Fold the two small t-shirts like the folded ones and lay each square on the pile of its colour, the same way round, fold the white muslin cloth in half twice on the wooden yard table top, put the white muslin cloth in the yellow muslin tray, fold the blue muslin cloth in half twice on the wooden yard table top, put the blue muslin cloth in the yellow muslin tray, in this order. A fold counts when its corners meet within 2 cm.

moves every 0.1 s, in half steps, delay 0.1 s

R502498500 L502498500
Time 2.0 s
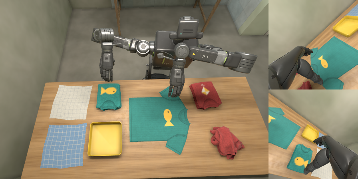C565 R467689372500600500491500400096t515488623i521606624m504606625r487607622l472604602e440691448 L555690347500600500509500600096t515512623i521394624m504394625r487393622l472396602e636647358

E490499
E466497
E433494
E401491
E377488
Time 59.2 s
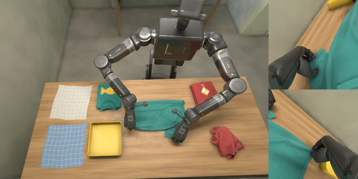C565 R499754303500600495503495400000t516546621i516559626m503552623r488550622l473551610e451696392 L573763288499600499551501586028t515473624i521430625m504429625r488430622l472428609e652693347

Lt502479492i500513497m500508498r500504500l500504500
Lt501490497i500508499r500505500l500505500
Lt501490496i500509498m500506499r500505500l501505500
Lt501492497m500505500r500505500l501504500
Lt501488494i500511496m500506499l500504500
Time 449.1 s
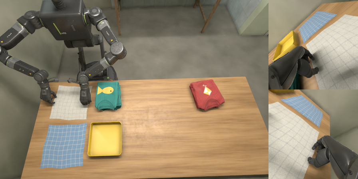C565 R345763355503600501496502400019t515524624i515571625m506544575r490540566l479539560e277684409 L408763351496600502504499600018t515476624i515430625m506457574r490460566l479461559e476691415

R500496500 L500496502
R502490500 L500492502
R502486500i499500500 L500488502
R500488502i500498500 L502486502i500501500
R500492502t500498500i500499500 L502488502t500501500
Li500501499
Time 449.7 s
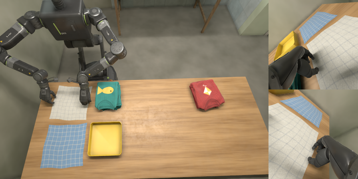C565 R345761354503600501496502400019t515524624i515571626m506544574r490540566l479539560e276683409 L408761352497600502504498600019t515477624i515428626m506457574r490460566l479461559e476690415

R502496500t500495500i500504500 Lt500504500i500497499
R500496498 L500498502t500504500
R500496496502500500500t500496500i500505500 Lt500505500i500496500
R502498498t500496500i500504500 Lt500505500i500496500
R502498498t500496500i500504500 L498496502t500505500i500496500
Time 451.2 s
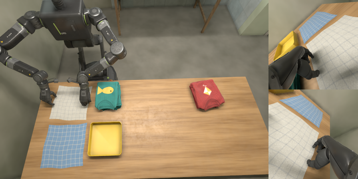C565 R345762353503600502496503400032t515514624i515579626m506544574r490540566l479539560e277684408 L407762352497600502504498600032t515485624i515421625m506457574r490460566l479461559e476691415

R500508500 L502508502
R500506502 L500506502
Ri500502500
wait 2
Rt501506500i500496500 Lt500494500i500505501
Ri500495500
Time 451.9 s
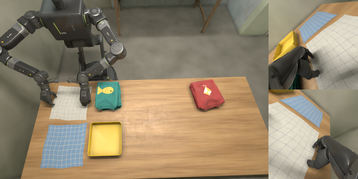C565 R345763353503600501496502400032t515514624i515578625m506544574r490540566l479539560e277685408 L407763352496600501504499600032t515486624i515421625m506457574r490460566l479461559e476692415

Rt500505500 Li500505500
Rt500504500 Lt500496500i500506500
Rt500504500i500495500 Lt500496500i500506500
Lt500496500i500506500
Rt500504500 Lt500496500i500507500
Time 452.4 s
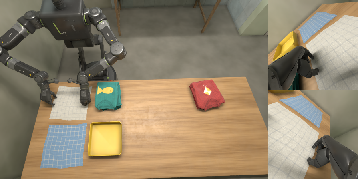C565 R345763353503600501496501400024t515521624i515576625m506544574r490540566l479539560e277685408 L407763351496600501504499600022t515478625i515425626m506457574r490460566l479461559e476692415

Ri500495500 Lt500496500i500507500
Rt500503500 Lt500496500i500507500
Rt500504500i500495500 Lt500496500i501508500
Ri500494500 Lt500495500i501508500
Rt499504500 Lt500495500i501509499
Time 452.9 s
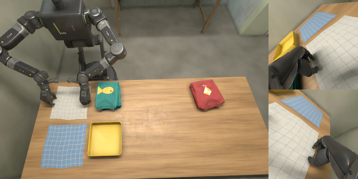C565 R345763353503600501496501400018t515526624i515574626m506544574r490540566l479539560e277685408 L407763351496600501504499600013t515472625i515433626m506457574r490460566l479461559e476692415

Rt499504500i500493500 Lt500496500i501509499
Ri501493499 L502506504t500495500i501508500
Rt500504500i500492499 Lt500495500
Ri500492499 Lt500495500i501507500
Rt500504500i500495500 Lt500495500i501508499
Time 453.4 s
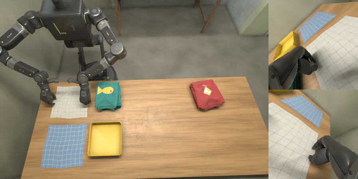C565 R345763353503600501496501400011t515531624i515570625m506544574r490540566l479539560e277685408 L407763351496600501504499600000t515465625i516444626m506457574r490460566l479461559e476692415

Rt500504500i500495500 Lt500495500i501508498
Rt500504500i501494500 Lt500494500
Rt500504500i501493500 Lt500493500
Rt500504500i501493500 Lt500492499
Rt500504500i501492499 Lt500493498i500502499
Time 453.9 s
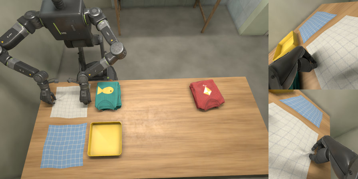C565 R345763353503600501495501400003t515537625i515565626m506544574r490540566l479539560e277685408 L407763352496600502504499600000t515461626i517449625m506457574r490460566l479461559e476692415

Rt500505500i501491499 Lt501488495i502510496m500500499r500499498l500500499
Rt500505500i501492499 Lt502481492i503517493m500500497r500500497l500500497
Rt500506500i501494500 Lt502474490i504522490l501500497
Ri501493499 Lm500500497r500500497
Rt500506499i501492498 Lm500500497r500500497l501499498
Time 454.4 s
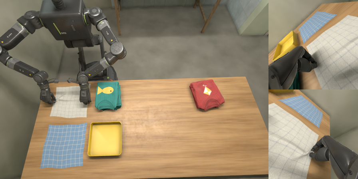C565 R345763353503600501495502400000t515541625i516558627m506544574r490540566l479539560e277685408 L407763352496600502505498600000t514460625i518452624m506457572r490460564l479461557e476692415

Rt500506498i501491498 Lm500500497r500500497l500500498
Rt501515495i503482495m500500498r500501498l500500498 Lm500500497r500500497l500500498
Rt502523492i504475491m501500497r500500497l501500497 Lm500500497r500499497l500500498
Rt503526490i505473489 Lm500500497r500499497l500499498
Rt502526490m500500497r500500497l501501497 Lm500500497l500499498
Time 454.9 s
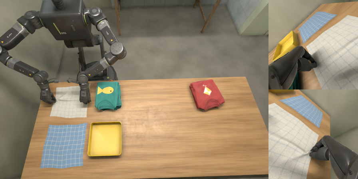C565 R345763353504600502496502400000t515542626i517556627m506544573r490540565l479539558e277685408 L407763352496600502505499600000t513460626i518452625m506457567r490460560l479460554e476692415

R498506502502500500500m500500497r500500497 Lm500500497r500499498l500499498
R498506502m500500497r500500497l500500498 Lm500499498
Rm500500497r500500497l500500498 Lr500499499l500499499
Rm500500497l500500498 Lm500499499r500499499
Rm500500497r500501497l500501498 Lm500499499r500498499
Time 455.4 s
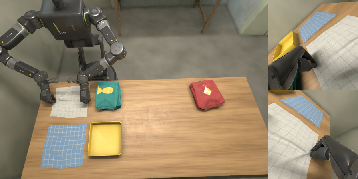C565 R345763353504600502496502400000t514543626i516555627m506544568r491540560l479540554e277685408 L407763352496600502505499600000t513459626i518452625m506456563r490459557l478459551e476692415

Rm500500497l500501498
Rm500500497
Rr499501499l500501499
Rm500501498r499501499l500501499 Lr499500500
hold
Rr500501499
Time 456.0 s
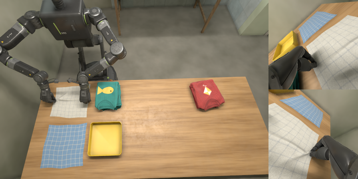C565 R345763353504600502496502400000t514543626i516555627m506545563r490542557l478542551e277685408 L407763352496600502505499600000t513459625i518451625m506455563r490457556l478458551e476692415

hold
Rr500501499
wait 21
L502498502
L502492502
L502486502
R498506504 L500484502
L500486502
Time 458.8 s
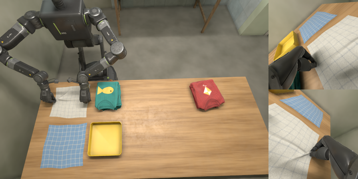C565 R345763353504600502496503400000t514542626i516555627m506545563r490543556l478542551e277685408 L408762352497600502504498600000t513459625i517451625m506455563r490457556l478458551e476691415

L500490500
L500494500t504482493i503514493m500501503r500501502l500501501
L500496502500498500500t503492497i501504498m500502507r500501504l501502505
L498496504t502505499i500492501m500501507r501503507
L498496506t501504499i500495501m500500506r500502507l501501506
